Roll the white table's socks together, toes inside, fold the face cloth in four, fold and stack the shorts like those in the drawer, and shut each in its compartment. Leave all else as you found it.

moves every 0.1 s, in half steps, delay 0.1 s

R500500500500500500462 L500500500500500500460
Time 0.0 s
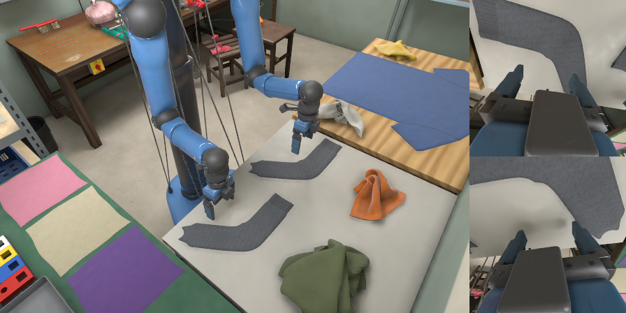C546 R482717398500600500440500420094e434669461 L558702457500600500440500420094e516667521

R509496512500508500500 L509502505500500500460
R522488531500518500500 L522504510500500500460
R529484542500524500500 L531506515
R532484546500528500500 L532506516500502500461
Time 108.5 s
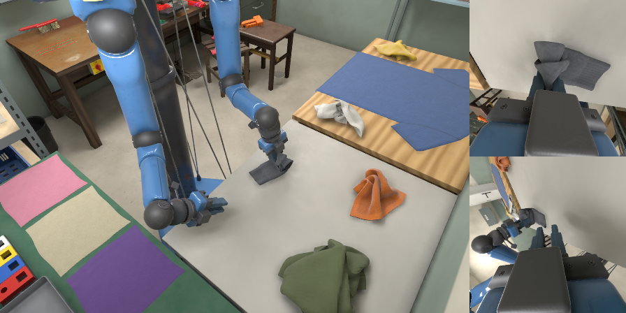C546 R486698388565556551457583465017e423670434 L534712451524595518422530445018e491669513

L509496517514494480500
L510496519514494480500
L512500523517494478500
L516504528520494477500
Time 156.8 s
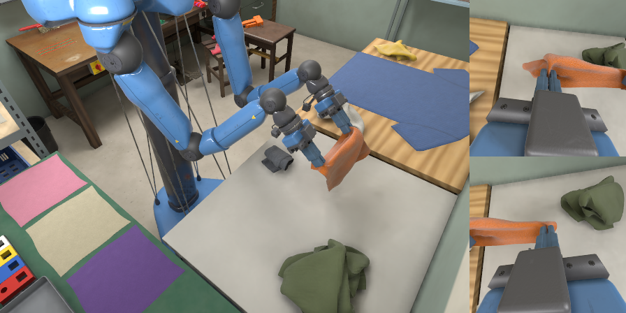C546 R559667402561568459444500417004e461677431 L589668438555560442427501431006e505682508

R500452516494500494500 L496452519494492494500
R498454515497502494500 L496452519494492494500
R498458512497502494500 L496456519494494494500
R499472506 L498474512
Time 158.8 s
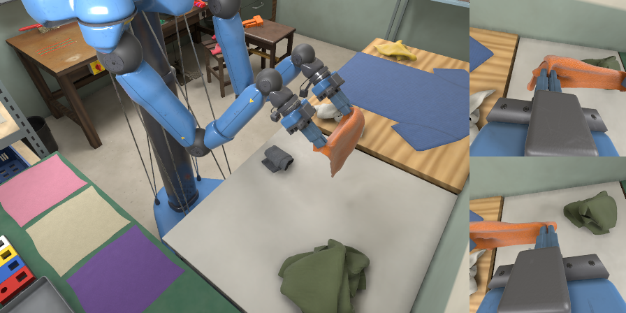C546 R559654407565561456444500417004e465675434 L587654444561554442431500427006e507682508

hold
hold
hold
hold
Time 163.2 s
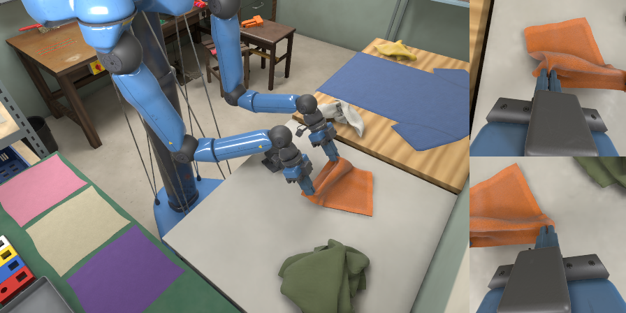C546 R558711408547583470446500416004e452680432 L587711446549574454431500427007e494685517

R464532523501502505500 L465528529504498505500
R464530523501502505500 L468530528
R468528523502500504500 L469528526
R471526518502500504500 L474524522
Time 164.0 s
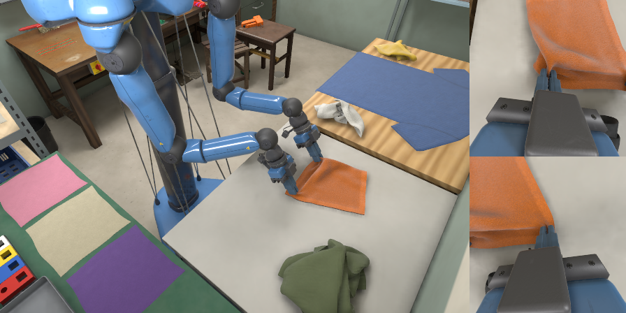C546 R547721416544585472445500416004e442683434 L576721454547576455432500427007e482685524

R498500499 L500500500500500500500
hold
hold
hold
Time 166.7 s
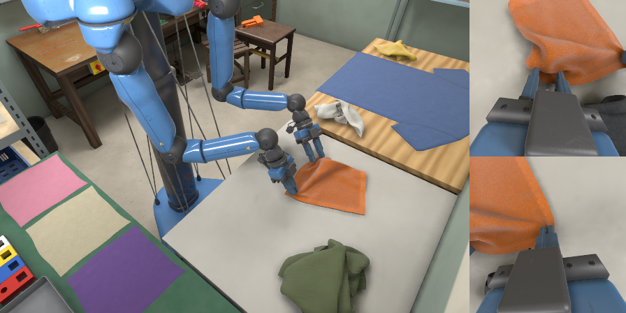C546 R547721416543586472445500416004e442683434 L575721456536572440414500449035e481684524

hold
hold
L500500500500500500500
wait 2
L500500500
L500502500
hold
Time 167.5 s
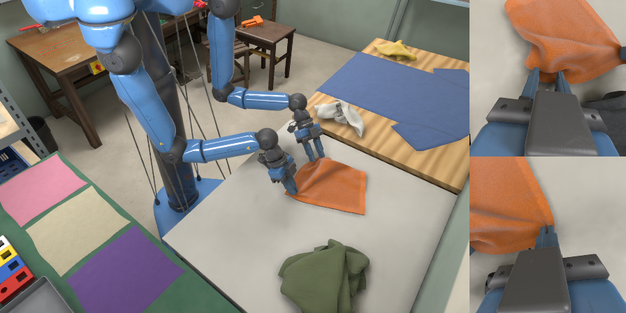C546 R547721416543586472445500416004e442683434 L575721456534571439413500451035e482685523

L500502500
hold
hold
hold
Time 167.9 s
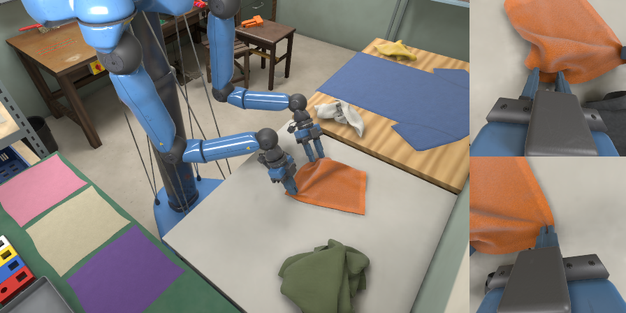C546 R547721416543586472445500416004e442683434 L575721456534571439413500451035e482685523

L500502500500500500490
L500502500500500500490
L499502502500500500490
L499502502500500500490
L500502500500500500490
L500502500502500501490
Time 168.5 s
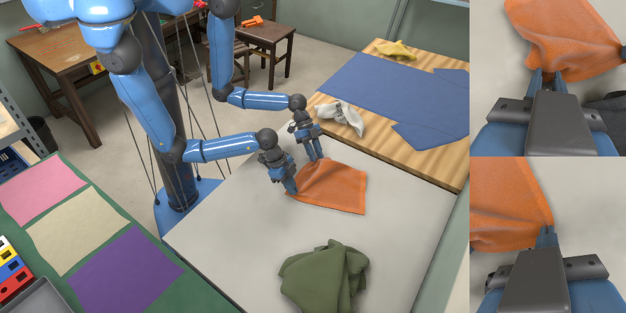C546 R547721416543586472445500416004e442683434 L575721456534571439413500452025e482684523

L500502500502500501490
L500502500500500500491
L500502500500500500493
L500502500500500500493
L500502500500500500493
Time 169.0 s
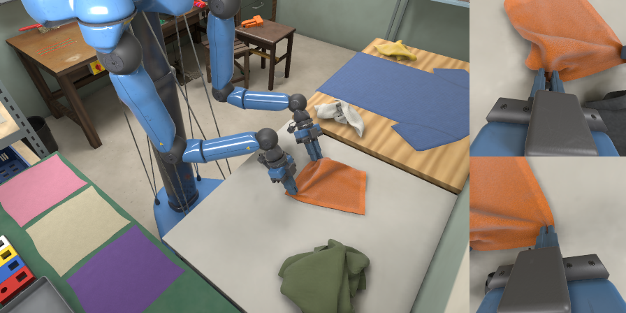C546 R547721416543586472445500416004e442683434 L575721456534571439413500452015e482685523

hold
L500502500502500501495
hold
hold
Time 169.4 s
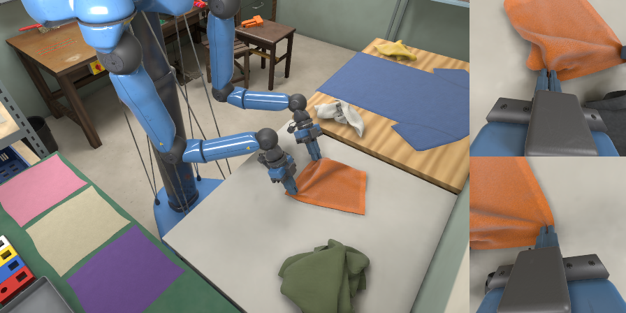C546 R547721416543586472445500416004e442683434 L575721456534571439413500452006e482685523

hold
L500504500
hold
L500502500500500500500
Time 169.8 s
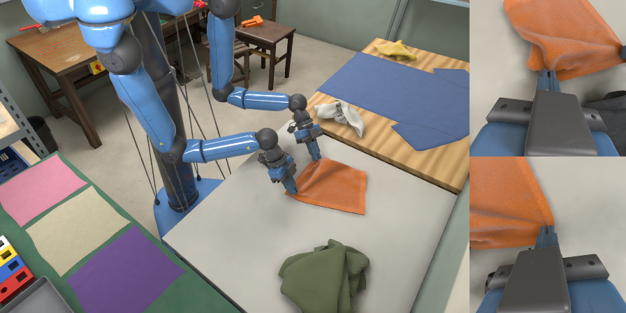C546 R547721416543586472445500416004e442683434 L575721456534572439412500452003e482685523

hold
hold
hold
hold
L500504500
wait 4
R501480498 L503482499500492500500
R504458498498500499500 L506460494498484499500
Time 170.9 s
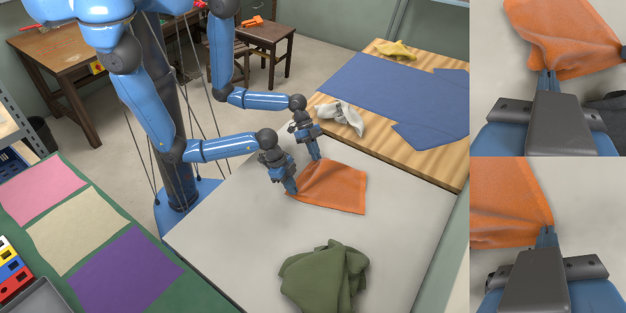C546 R547721416543586472445500416004e442683434 L575721456534571439413500451003e482685523

R511450493498500496500 L511450488498484499500
R516452488498502496500 L517450487498488499500
R517454487498502496500 L520452486498488499500
R517454487496502495500 L520452486498488499500
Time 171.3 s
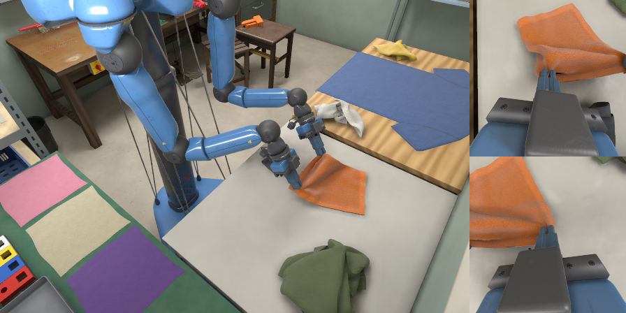C546 R550710414545584470445500416004e445682434 L578710453541570442419500442003e483685523

R517454487496502495500 L520452486498490499500
R517452487496502495500 L521452484498490499500
R517452487498502496500 L520454486499488497500
R517454487498502496500 L518454485499488497500
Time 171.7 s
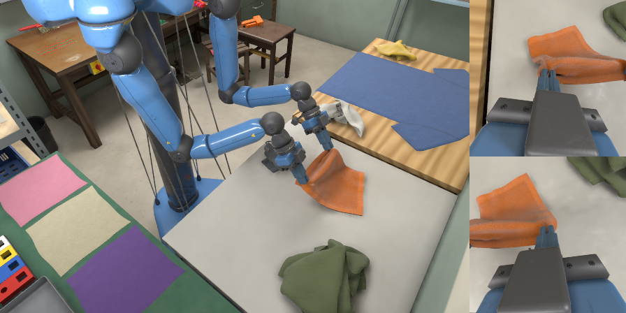C546 R553700411548582467444500417004e450681433 L582700450546569445424500435003e488685520

R517452487496502495500 L518452485498488499500
R516452488497500494500 L519452488498490499500
R511448493497500494500 L512448491497492498500
R505446496495502493500 L505446496498494496500
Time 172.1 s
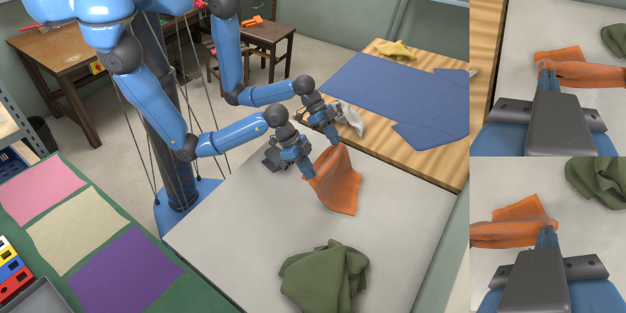C546 R557689408551579466444500417004e455679433 L586690447552568448429500429003e495684516

R503444499495502493500 L501444498496494495500
R501444498495500493500 L503444499496494495500
R501444498495500493500 L503444499496496495500
R504444498495500493500 L502444497496496495500
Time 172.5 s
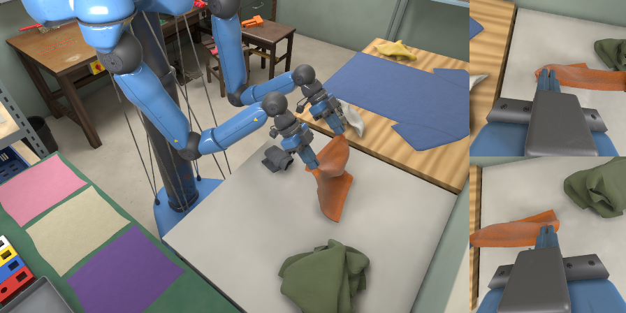C546 R558675408556574462444500417004e459677433 L587675447556564448432500426003e499684513

R504444498495500493500 L504444498498496496500
R501444498495502493500 L503444499498496496500
R495448504496502495500 L495448504497496498500
R491454508497500498500 L489454507
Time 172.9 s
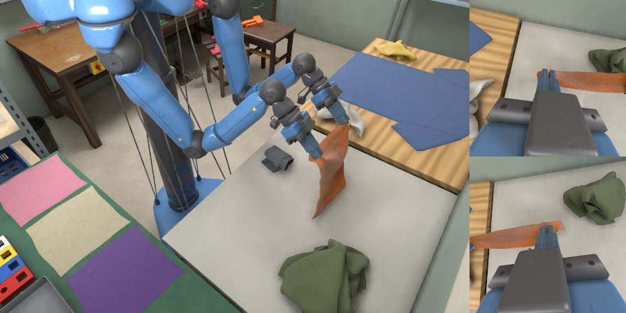C546 R558664408559570460444500417004e462676433 L587665446559562448434500425003e503683510

R488456509498500496500 L488454509500498500500
R488454509 L488454509
R488454509498500499500 L489456507500498500500
R489458507498502499500 L489460507
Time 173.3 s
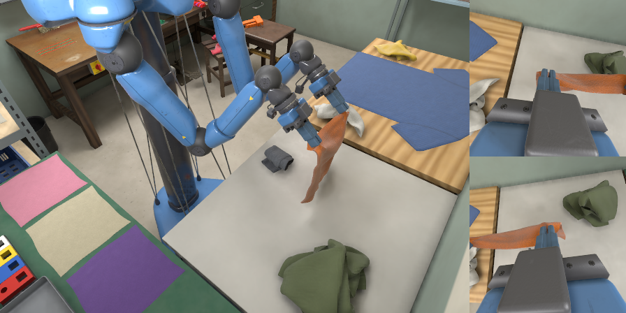C546 R555653410561568459444500417004e467673434 L584653448560562449435500424003e509681506

R494476503 L493474505
R497492501
R500498500
hold
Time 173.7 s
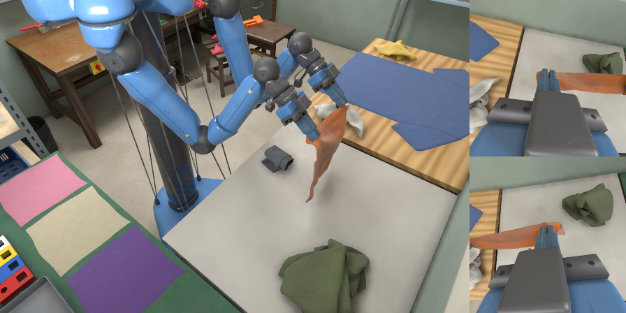C546 R554650410561568458444500417004e469672435 L583650449560562449435500424003e511680504

hold
hold
L500500500500498500500
hold
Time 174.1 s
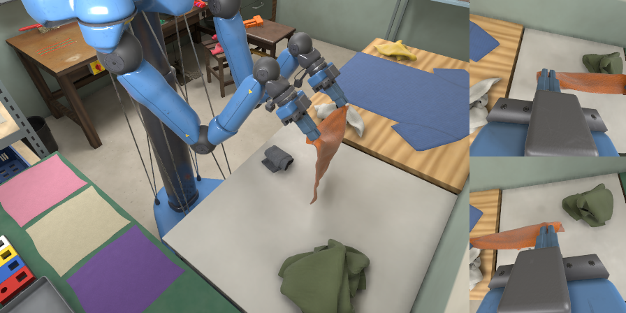C546 R554650410561568458444500417004e469672435 L583650449560562449435500424003e511680504

L500498500
hold
hold
hold
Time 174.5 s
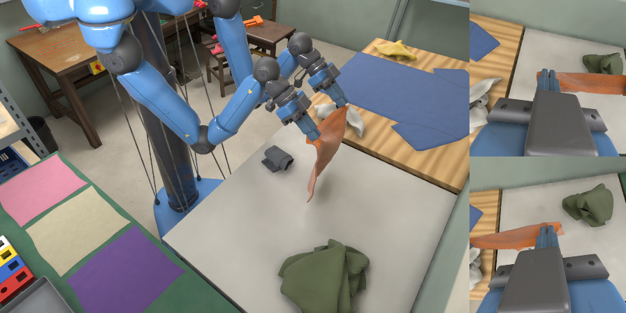C546 R554650410561568458444500417004e469672435 L583650449560562449436500423003e511680504

hold
hold
hold
hold
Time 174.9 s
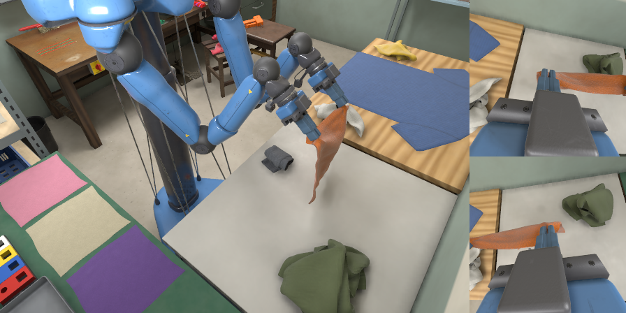C546 R554650410561568458444500417004e469672435 L583650449560562449436500423003e511680504

hold
hold
hold
hold
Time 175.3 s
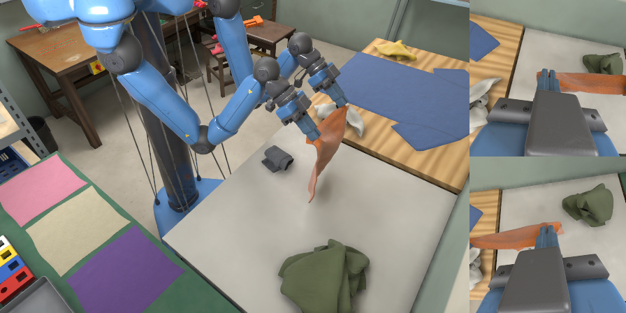C546 R554650410561568458444500417004e469672435 L583650449560562449436500423003e511680504

hold
R500512500 L500512500
R500524500500500500500 L499522502
R497528501502498501500 L499526502
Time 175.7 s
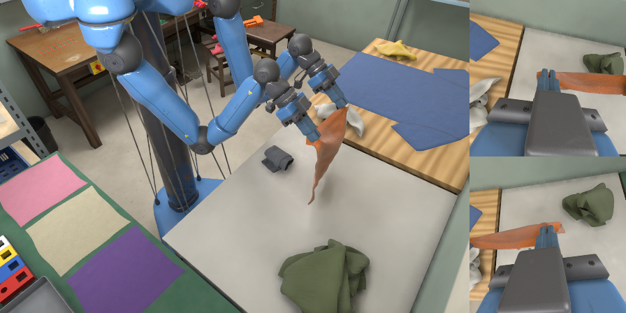C546 R555652410561568458444500417004e468673435 L583652449560562449436500423003e511681505

R497528501 L500526500
R498526499502500501500 L500526500
R501528498 L502526501
R508526493502500501500 L510524494
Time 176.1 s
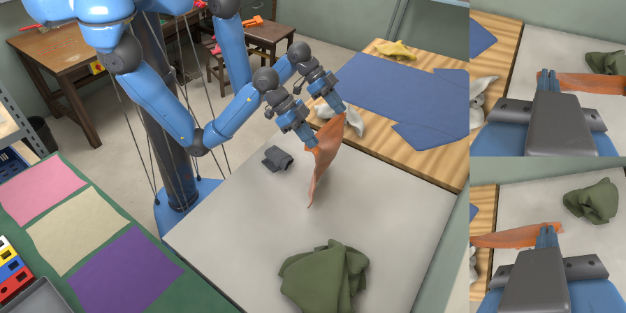C546 R554658410560569460444500417004e464675434 L583658449560562449436500423003e506682508

R516524488501500503500 L517524487502500501500
R521522484502500504500 L521524484503500502500
R521522484 L521524484
R521522484502502501500 L520524486501498503500
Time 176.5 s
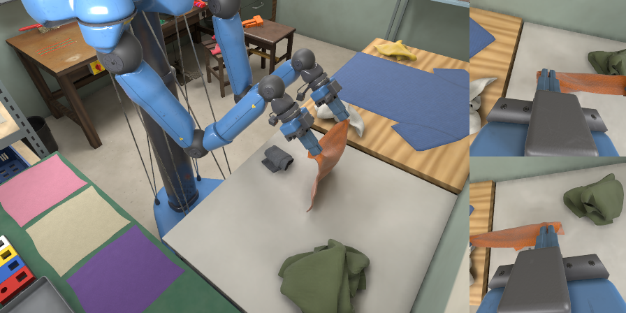C546 R558663408559571461445500417004e463675433 L587663446560563450436500423003e505682508

R520522486501502503500 L520522486502498504500
R521522484501500503500 L521522484
R523524483 L523522483
R524524482502500501500 L526524483502500501500
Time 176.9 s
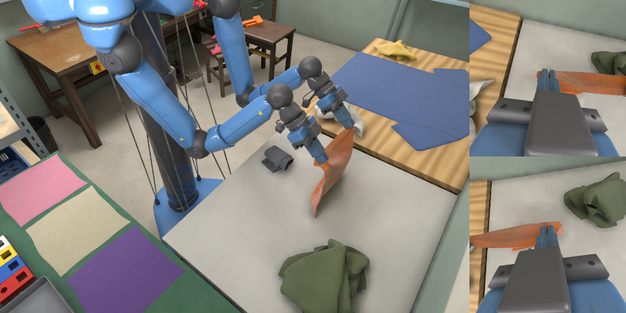C546 R563669404558572461444500417004e465675432 L592669443559565451436500423003e507682507

R524524482 L526524483
R524522482 L524522482
R525522480500500500500 L523522483
R524522482502500501500 L523524483502500501500
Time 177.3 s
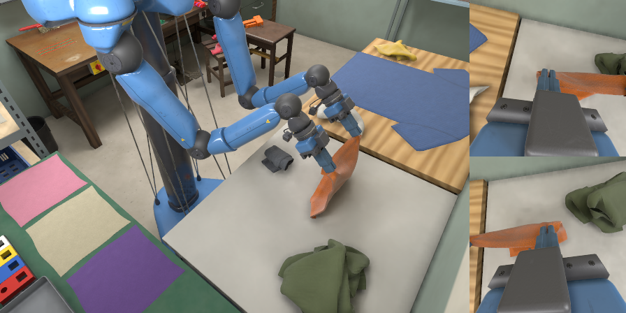C546 R569674400557573462444500417004e467674430 L598674438558565452436500423003e510681505

R523524483 L524524482
R524522482501502503500 L524522482501498503500
R524522479 L524524482
R522524482502500501500 L523526483
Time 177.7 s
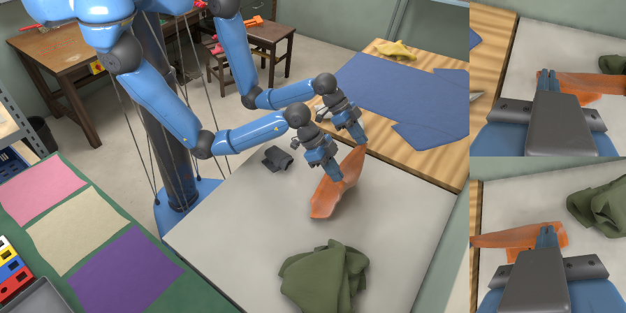C546 R574680396556574462444500417004e470672428 L603680434557567453436500423003e512680503

R520526486 L520524486500500500500
R520526486502500501500 L517526487502500501500
R520526486501500503500 L519526488
R520526486 L520526486
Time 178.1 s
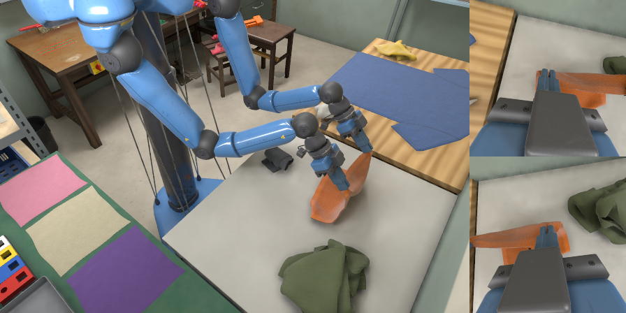C546 R579686392555575463444500417004e472670426 L608686431557568453436500423003e515679501

R520528486502500501500 L520526486
R518528485 L520528486502500501500
R517524487 L519526488
R511512493 L511514493
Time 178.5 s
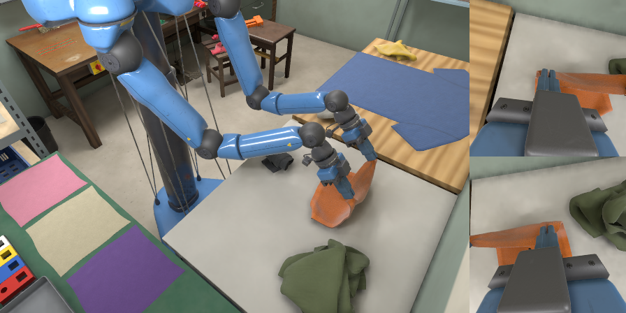C546 R583692389554576464445501417004e475668425 L613692428556568453436500423003e517677500

R502502497499502502500
hold
R499498502500500500500
hold
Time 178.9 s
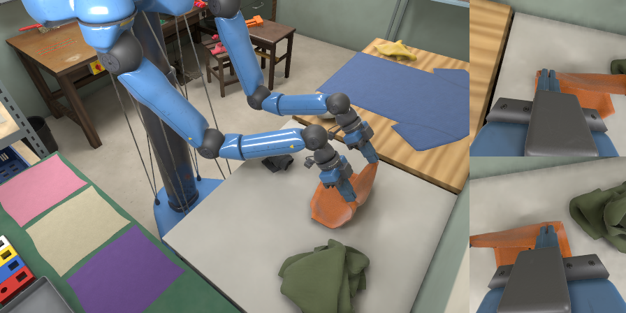C546 R584693388554576464444500417004e476667424 L613693427556568453436501423003e518677499

hold
hold
R504512498502500501500 L500508500500498500500
R508524493502498501500 L500518500500496500500
R509528492500496500500 L500522500500494500500
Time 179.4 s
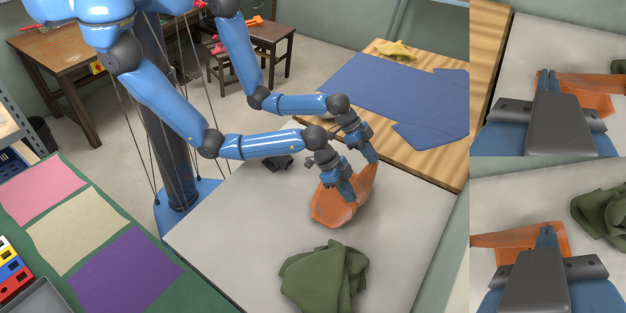C546 R585694388554576464445500417004e476667424 L613694427556568454436500423003e518677499

R511526493500496500500 L500520500
R511526493500496500500 L499520497498496499500
R507526495500496500500 L497520501499494502500
R498518503502496501500 L491514508
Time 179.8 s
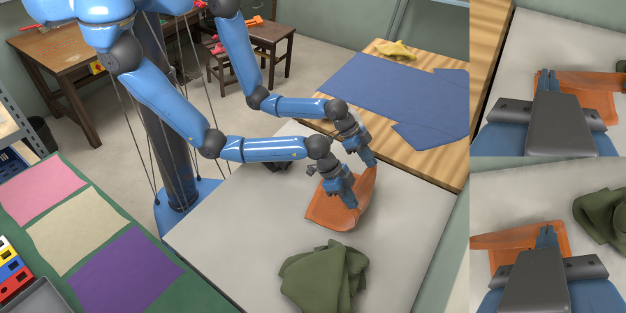C546 R587701386555577466447500415004e478666423 L614699427558568455439500421003e517678499

R488508509 L483506513500498500500
R484504512502498501500 L478504515500498500500
R483506513501498503500 L478506515502496501500
R483506513501498503500 L479506516
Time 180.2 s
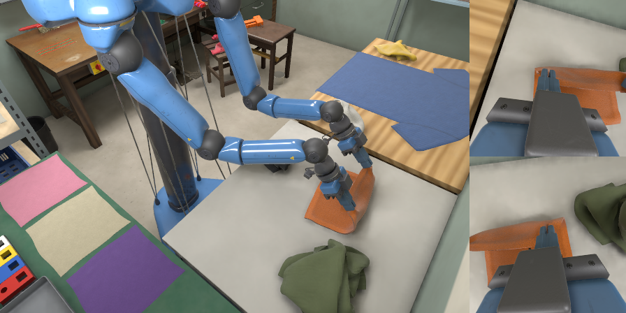C546 R586704387555577468449501414004e476667423 L610702429558569457440500420003e514679501

R483506513501498503500 L479506516
R484506512502496501500 L480506514499498502500
R483508513 L478506515499496502500
R481510512501498503500 L478510515502496501500
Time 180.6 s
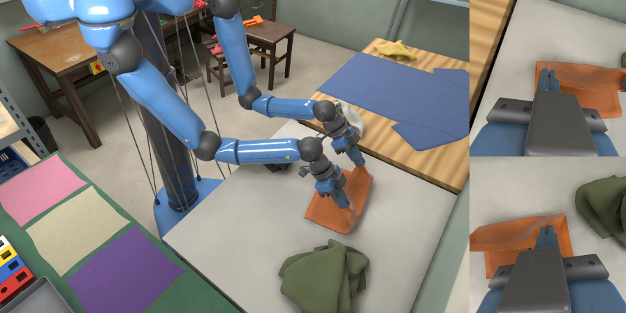C546 R582705390554579470451501413004e472670424 L606703432559569458442500419003e509681504

R480512511502498504500 L478514515502496501500
R481514510502498504500 L479516513
R482514511 L477516512502498501500
R481514512501498503500 L477516512502496501500
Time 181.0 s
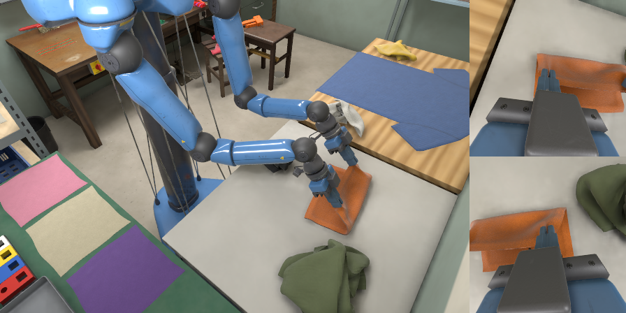C546 R578708393553580472452501412004e469672425 L601706436559570460444500417003e505682507

R481514512 L479516513
R489508507 L486508508
R496502502502500501500
hold
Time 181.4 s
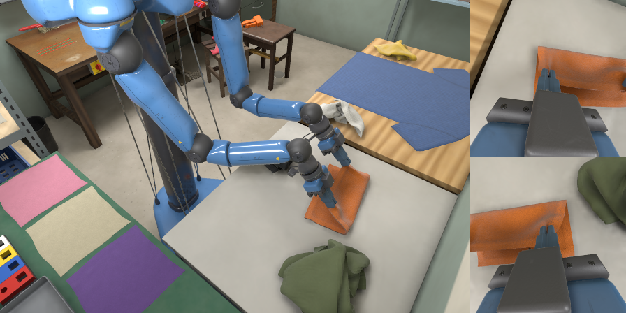C546 R574711395552581472453500412004e466674426 L596709438559570461445500416003e501683510

hold
hold
hold
R493502501 L494504503500498500500
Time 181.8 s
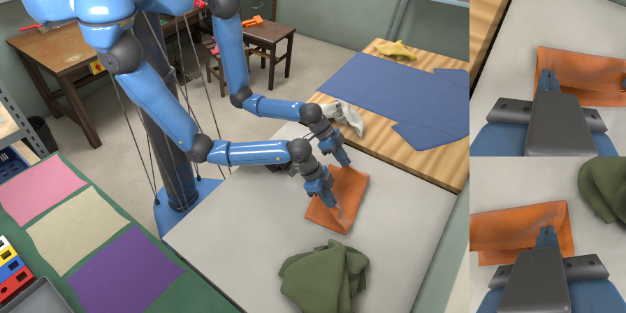C546 R574711395552581473453501412004e466674426 L597709438559571461445500416003e501683510

R487508502501500503500 L488510505500496500500
R485510503 L484512504
R486510504501502503500 L484512504500498500500
R486510504501502503500 L484510504502496501500
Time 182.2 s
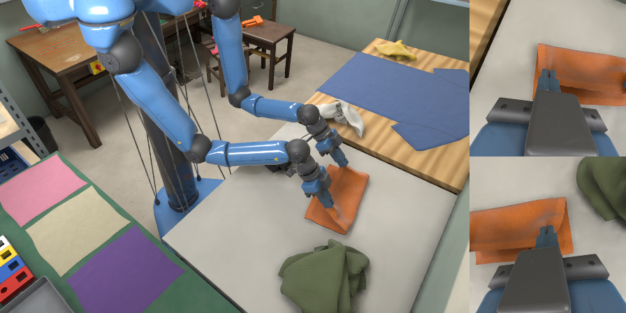C546 R572712395551582473453500412004e465674426 L594711439560570462446500416003e499684512

R487510502501500503500 L484510504
R487510502501500503500 L485512505499498502500
R486510504501502503500 L485512505
R486510504502502504500 L486512504500496500500
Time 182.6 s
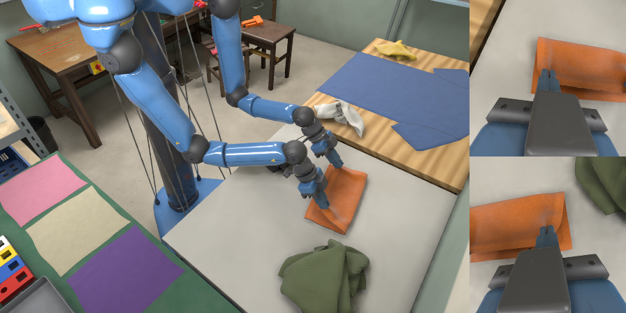C546 R569715396549583473452500412004e463675427 L591714440560571463448500415003e496684513

R486512504 L486512504
R486514504501502503500 L485514505
R488514505501502503500 L487514506500498500500
R488514505502502504500 L488514505
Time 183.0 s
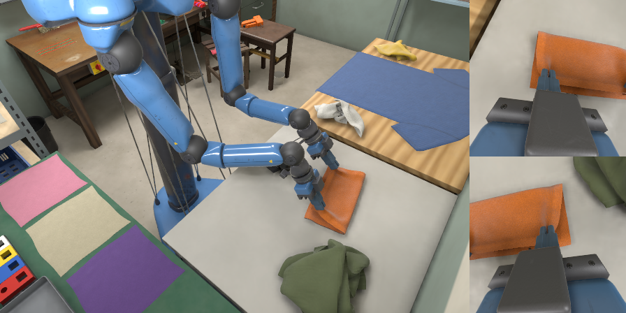C546 R566717397546584473451500413004e461676427 L588717441560571464449500414003e494684515

R488514505 L488514505
R492508502 L491508504
hold
hold
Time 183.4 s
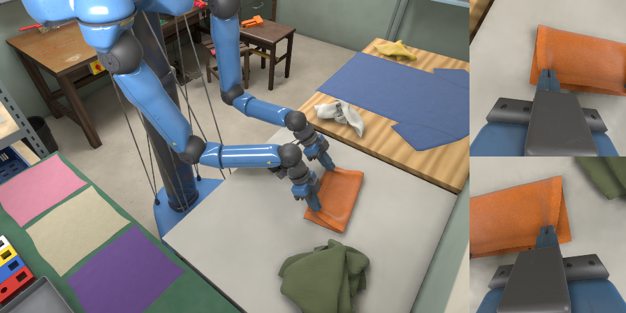C546 R564720397545585474450500413004e459677428 L585719442561571465450500413003e492685517

hold
R498496503 L497496501
R495494504 L495494501
R493492505 L494492503
R493492505502500501500 L493494505501498498500
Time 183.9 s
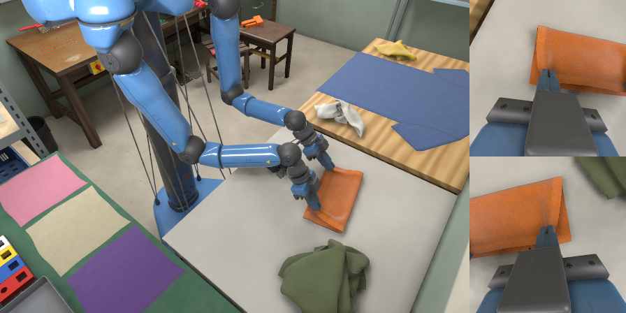C546 R564719398545586474450500413004e459677428 L585719442561571465450500413003e491685517

R495498504
R496502502 L496502502
R496504502 L496504502
R496504502 L496504502
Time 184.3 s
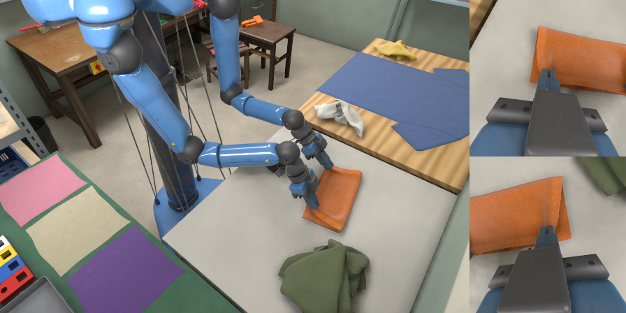C546 R562719399544586475450500413004e458678428 L584718442562571465450500413003e490685518

R497504501 L496504502
R499506502 L497506501
R500508500 L500508500
R500506500 L500506500
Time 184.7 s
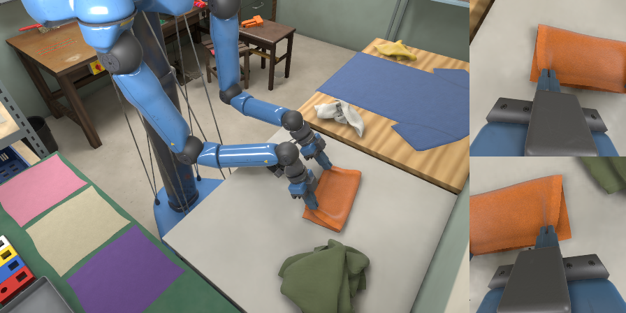C546 R562720399545586475450500413004e457678428 L583719443562571465450500413003e490685519

R500504500
L500502500
hold
hold
